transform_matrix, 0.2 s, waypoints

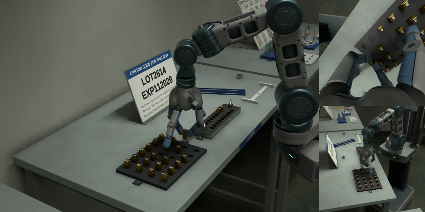R 509 30 971, 1 0 -100, 77 -63 1, 9, tips 0 -14 156, 113 0 146, 0 14 157, -119 0 143. Base. Camera 706 1186 1604, -9 -90 -42, -99 11 -3
matrix: 0.633 0.774 0.005 0.509 0.774 -0.633 -0.003 0.030 0.001 0.006 -1.000 0.971; gripper: 0.009; thumb: 0.000 -0.014 0.156; index: 0.113 0.000 0.146; middle: 0.000 0.014 0.157; ring: -0.119 0.000 0.143
base: 0.000 0.000 0.000

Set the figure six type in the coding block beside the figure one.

matrix: 0.640 0.768 0.033 0.486 0.768 -0.640 -0.002 -0.001 0.019 0.027 -0.999 0.994; gripper: 0.000; thumb: 0.000 0.012 0.138; index: 0.106 0.000 0.151; middle: 0.000 -0.025 0.124; ring: -0.112 0.000 0.148
